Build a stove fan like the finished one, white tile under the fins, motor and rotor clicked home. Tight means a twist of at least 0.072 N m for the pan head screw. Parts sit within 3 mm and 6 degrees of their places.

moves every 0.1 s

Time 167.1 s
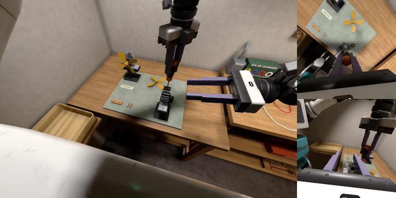C553 R532567315406523524525500597056e629560232 L523574344500600500588500548028e456496311 E515553

L499502500500556500500
L499502500500557500500
L499502500500557500500
L499502500500556500500e497508505
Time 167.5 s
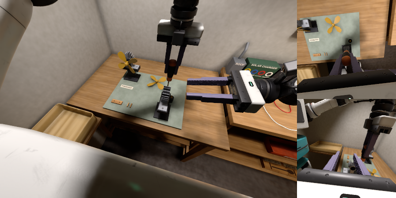C553 R532567315406523524525500597056e629560232 L523574344500600500594500467028e454501314 E515553

L499502500500556500500
L499502500500556500500
L499502501500557500500
L499502501500557500500
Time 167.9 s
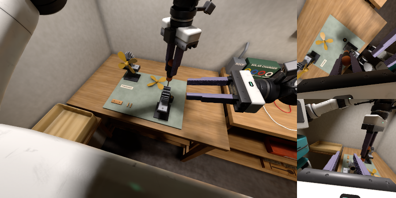C553 R532567315406523524525500597056e629560232 L523574344500600500539500408028e453504316 E515553

L499502501500556500500
L499502501500556500500e499506503
L500502501500556500500
L500502501500556500500
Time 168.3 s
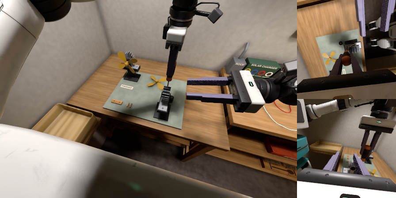C553 R532567315406523524525500597056e629560232 L523574344500600500458500409028e452507318 E515553

L500502501500557500500
L500502501500557500500
L500502501500556500500
L500502501500556500500
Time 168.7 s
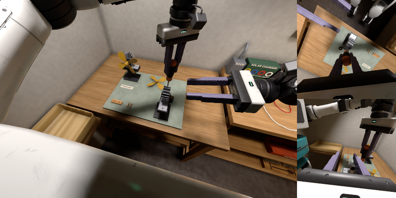C553 R532567315406523524525500597056e629560232 L523574344500600500404500471028e452511319 E515553

L500502500500556500500e500505502
L500502500500553500500
L500502500500534500500
hold
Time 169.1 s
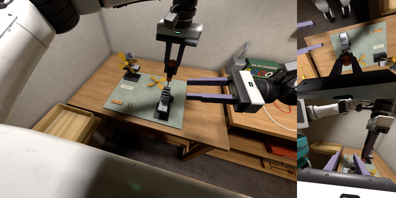C553 R532568315406523524525500597056e629560232 L523574345500600500408500539028e452513320 E515553

L500502500500502500500
hold
L500502500500499500500
L500499500500492500500
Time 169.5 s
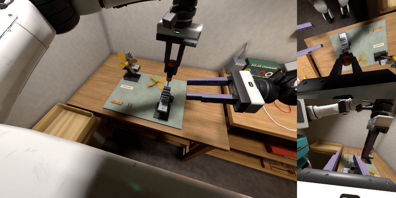C553 R532568315406523524525500597056e629560232 L523574344500600500408500540028e452513320 E515553

L500495500500482500500
L500495500500467500500
L499497500500453500500
L499499500500446500500
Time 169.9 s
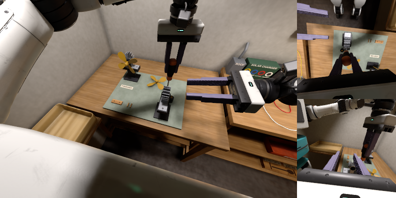C553 R532568315406523524525500597056e629560232 L523572344500600500400500494028e452511319 E515553

L500500500500444500500e501490496
L500500500500444500500
L500499499500445500500
L500499499500445500500
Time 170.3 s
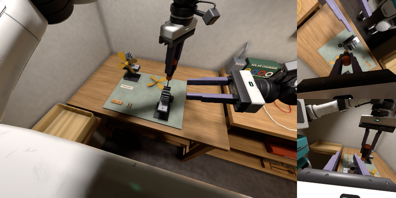C553 R532567315406523524525500597056e629560232 L522572344500600500438500422028e452508318 E515553

L500500500500444500500
L500500500500444499500
L500500500500445499500
L500499500500445500500e502490495
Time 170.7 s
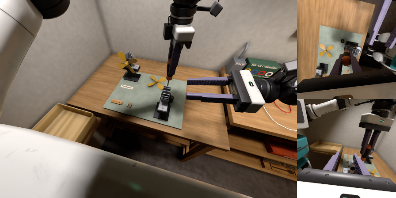C553 R532567315406523524525500597056e629560232 L523572344500600500506500400028e452505317 E515553

L500500499500444500500
L501499499500444500500
L500500500499445500500
L500500500500445500500
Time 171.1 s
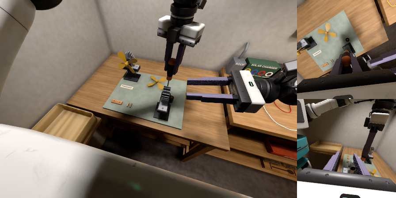C553 R532567315406523524525500597056e629560232 L523572344500600500584500446028e454501315 E515553

L501500500500444500500e504488493
L501499500500444500500
L501499500500445500500
L500500500500445500500
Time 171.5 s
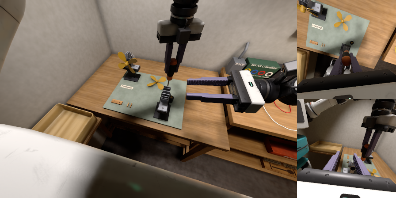C553 R532567315406523524525500597056e629560232 L523572344500600500599500517028e455497312 E515553

L500500501500444500500
L500499501500444500500
L500500500499450500500
L500503500499476500500
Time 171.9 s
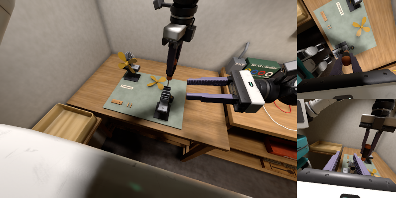C553 R532567315406523524525500597056e629560232 L523572344500600500547500588028e457493309 E515553

L500507500500506500500
L500506500500531500500
L500503499500546500500e497507505
L499503500500551500500
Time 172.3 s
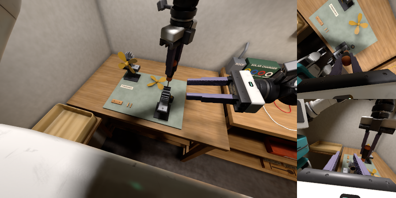C553 R532567315406523524525500597056e629560232 L523574344500600500575500566028e457496311 E515553

L499503500500552500500
L499503500500553500500
L499503500500553500500
L499504500500553500500
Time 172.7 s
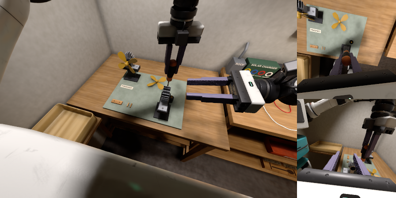C553 R532567315406523524525500597056e629560232 L523574344500600500600500504028e455500314 E515553

L499504500500553500500
L499504500500552500500e497507504
L499505500500549500500
L499505500500531500500
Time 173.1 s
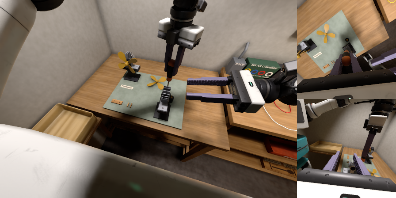C553 R532567315406523524525500597056e629560232 L523574344500600500569500427028e454503315 E515553

L499505501500512500500
hold
hold
L500505500500521501500
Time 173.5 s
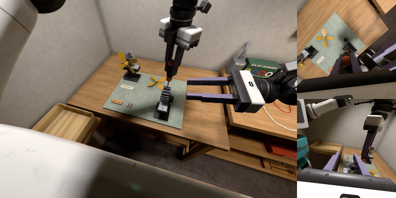C553 R532567315406523524525500597056e629560232 L523574344500600500561500421028e453503316 E515553

L500505501500539501500
L499505501500530500500
hold
hold
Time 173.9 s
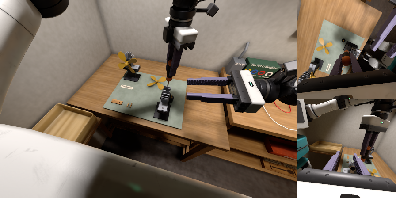C553 R532567315406523524525500597056e629560232 L523574344500600500527500404028e453505317 E515553

hold
L500505501500522501500
L500505501500540500500
L499505501500529500500
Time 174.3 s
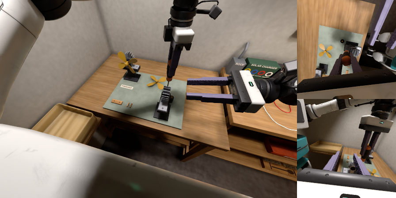C553 R532567315406523524525500597056e629560232 L523574344500600500498500400028e453507317 E515553

L499505500500511500500
hold
hold
L500505501500522500500
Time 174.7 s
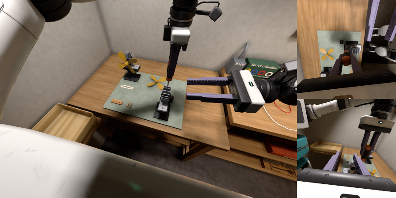C553 R532567315406523524525500597056e629560232 L523574344500600500489500401028e452507318 E515553

L500505501500539500500
L500505501500529500500e500502501
L500505501500512500500
hold
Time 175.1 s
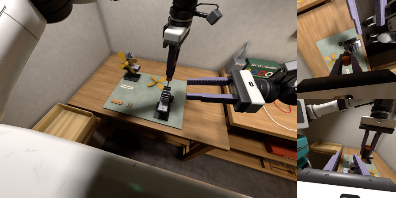C553 R532567315406523524525500597056e629560232 L523574344500600500453500412028e452508318 E515553

hold
L500505500500505500500
L500505500500508500500
L500505500500506500500
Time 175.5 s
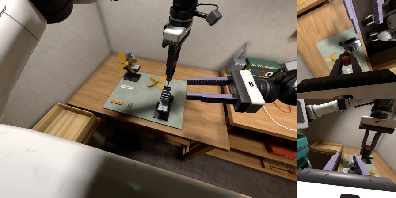C553 R532567315406523524525500597056e629560232 L523574344500600500448500414028e452508318 E515553

hold
hold
R502500500 L500498501
R503499500 L500491501
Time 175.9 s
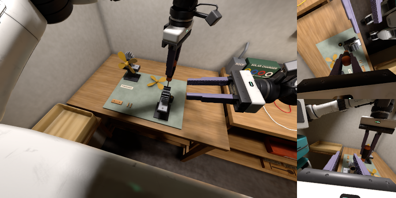C553 R533567315406523524525500597056e629560231 L523574344500600500447500415028e452508318 E515553

R503499500 L500486500
L499487499500504500500
R501500499 L500493500500520500500
L500497501500536500500
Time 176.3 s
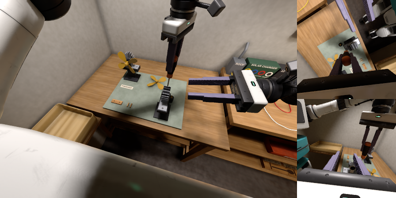C553 R533567315406523524525500597056e629560231 L523569344500600500436500423028e452507317 E515553

L500500500500544500500
L500500500501546500500
L500500500501547500500
L500499501500543500500
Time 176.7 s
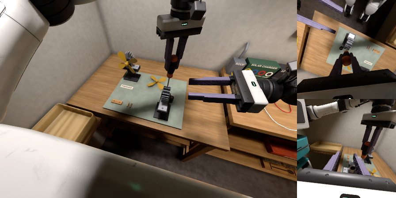C553 R533567315406523524525500597056e629560231 L523569344500600501402501481028e452509318 E515553

L501493500500527500500
L500484499500510500500
L500470496500503497500
L500459493499503494500
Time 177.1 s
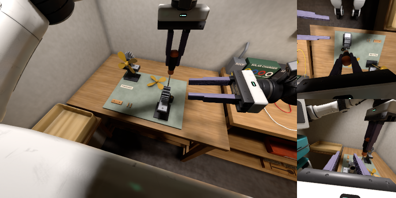C553 R533567315406523524525500597056e629560231 L523562344502600500400502506028e452508318 E515553

L498454486498504491500e482481494
L496458478498505489500
L493473469498506488500
L492491463497506487500
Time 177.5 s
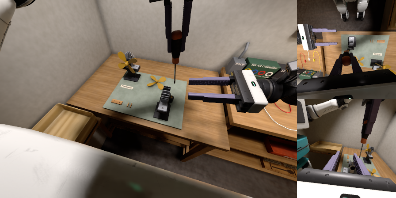C553 R533567315406523524525500597056e629560231 L521545335518598498403518513028e440502316 E515553

L492512463497506487500
L493529468497506488500
L496539477497506489500
L498540485497505491500e473528503
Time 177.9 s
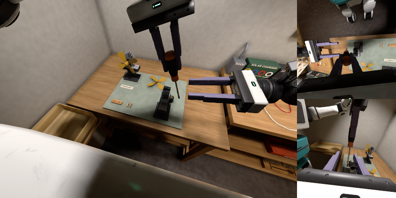C553 R533567315406523524525500597056e629560231 L518555321536593492409536521028e423512318 E515553

L499530491498503494500
L500518496499502497500
L500508499
L500503500
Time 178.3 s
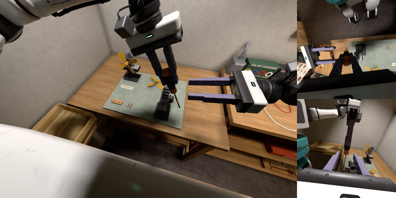C553 R533567315406523524525500597056e629560231 L518564319541591489412542523028e418518318 E515553

hold
hold
hold
R496501501
R492501502
